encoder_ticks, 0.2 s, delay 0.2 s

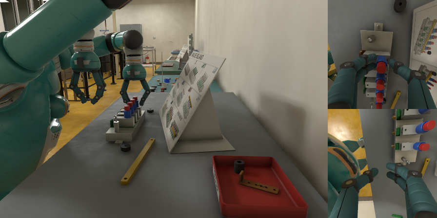R joints 145 52 -78 135 122 -77 130, 258 -33 137, 1 0 -100, 95 -30 0, 17, tips 0 -18 145, 12 17 147, -12 17 147. L joints 117 63 -71 119 103 -91 -114, 420 108 81, 0 -1 -100, 95 -30 0, 26, tips 0 22 145, 12 -21 147, -12 -22 146. Torso joints 385. Base. Camera 321 -855 317, 21 94 -27, 98 -22 -2
3698,2638,1161,3589,3432,1169,3522,17,0,-18,145,12,17,147,-12,17,147,3377,2764,1237,3406,3221,1013,747,26,0,22,145,12,-21,147,-12,-22,146,385,0,0,2048

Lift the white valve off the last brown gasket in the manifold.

3699,2638,1162,3588,3433,1168,3522,17,0,-17,145,12,16,146,-12,17,147,3378,2765,1238,3407,3222,1014,748,22,0,18,145,12,-16,147,-12,-18,146,385,0,0,2048
